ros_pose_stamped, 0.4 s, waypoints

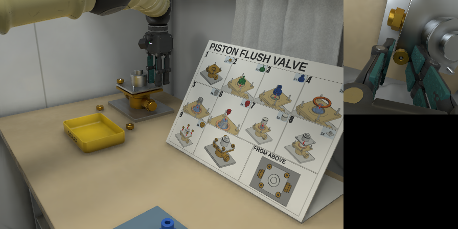R 905 188 111, -1 0 -100, -5 100 0, 30. Camera 332 -757 437, 51 77 -38, 83 -55 0
pose: {position: {x: 0.9051, y: 0.1878, z: 0.1111}, orientation: {x: 0.025, y: -1.000, z: -0.001, w: 0.004}}
gripper: {position: 0.0298}

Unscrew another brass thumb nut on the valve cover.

pose: {position: {x: 0.9046, y: 0.1881, z: 0.1118}, orientation: {x: -0.384, y: -0.923, z: 0.001, w: 0.005}}
